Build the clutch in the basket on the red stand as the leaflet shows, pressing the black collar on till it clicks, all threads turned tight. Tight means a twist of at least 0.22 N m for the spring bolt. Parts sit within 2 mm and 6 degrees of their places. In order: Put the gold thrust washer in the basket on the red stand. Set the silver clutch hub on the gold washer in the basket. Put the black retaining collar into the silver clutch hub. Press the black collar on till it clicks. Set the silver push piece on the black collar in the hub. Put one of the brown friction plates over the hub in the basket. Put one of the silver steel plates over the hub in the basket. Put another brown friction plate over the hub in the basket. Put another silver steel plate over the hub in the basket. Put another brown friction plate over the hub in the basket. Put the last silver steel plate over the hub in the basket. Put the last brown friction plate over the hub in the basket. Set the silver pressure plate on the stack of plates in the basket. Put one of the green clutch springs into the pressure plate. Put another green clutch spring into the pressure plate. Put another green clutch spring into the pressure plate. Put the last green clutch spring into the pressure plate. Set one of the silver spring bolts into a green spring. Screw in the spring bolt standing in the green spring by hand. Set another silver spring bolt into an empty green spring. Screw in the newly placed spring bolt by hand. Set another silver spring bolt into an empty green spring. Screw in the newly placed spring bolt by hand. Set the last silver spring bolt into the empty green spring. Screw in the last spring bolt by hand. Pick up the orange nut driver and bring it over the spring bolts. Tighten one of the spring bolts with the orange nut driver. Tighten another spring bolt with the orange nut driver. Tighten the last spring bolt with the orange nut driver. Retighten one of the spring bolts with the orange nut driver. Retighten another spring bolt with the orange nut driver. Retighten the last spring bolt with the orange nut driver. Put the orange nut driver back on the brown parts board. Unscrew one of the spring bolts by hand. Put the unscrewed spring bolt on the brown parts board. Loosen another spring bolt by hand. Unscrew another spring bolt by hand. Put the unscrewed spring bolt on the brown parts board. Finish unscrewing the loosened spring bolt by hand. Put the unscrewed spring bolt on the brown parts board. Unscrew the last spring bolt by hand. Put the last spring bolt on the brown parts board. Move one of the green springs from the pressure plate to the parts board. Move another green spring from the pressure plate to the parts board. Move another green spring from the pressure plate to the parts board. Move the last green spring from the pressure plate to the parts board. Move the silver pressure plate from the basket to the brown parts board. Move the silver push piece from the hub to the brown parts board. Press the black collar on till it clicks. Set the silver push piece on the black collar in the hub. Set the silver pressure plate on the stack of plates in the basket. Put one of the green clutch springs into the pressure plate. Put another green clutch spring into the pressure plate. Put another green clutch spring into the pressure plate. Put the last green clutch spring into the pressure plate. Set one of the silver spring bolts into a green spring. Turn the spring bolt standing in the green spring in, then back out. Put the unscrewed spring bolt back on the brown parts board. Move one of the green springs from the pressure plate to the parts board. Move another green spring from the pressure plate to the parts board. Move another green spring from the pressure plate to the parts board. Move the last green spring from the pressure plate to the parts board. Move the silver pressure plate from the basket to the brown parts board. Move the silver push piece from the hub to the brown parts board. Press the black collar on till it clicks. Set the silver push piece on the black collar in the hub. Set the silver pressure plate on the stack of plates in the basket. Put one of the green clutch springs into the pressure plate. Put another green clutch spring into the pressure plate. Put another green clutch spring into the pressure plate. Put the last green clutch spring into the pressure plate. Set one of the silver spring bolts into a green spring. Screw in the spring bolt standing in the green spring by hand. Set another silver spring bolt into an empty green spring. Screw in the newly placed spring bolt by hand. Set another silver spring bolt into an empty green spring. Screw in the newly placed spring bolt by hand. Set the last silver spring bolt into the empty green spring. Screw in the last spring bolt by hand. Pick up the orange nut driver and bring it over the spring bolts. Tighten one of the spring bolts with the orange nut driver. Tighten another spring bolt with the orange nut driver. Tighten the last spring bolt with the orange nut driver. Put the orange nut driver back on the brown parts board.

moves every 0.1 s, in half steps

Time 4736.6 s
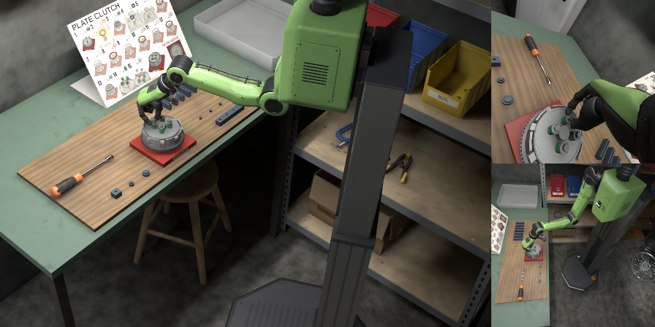C543 R444830656508599509402506517000t505539624i526556625m506545576r490541568e535788633

Ri496498499
Rt506501499i496498498
Rt507501499i495498498
Rt508501499i495498499
Rt509501499i495498499
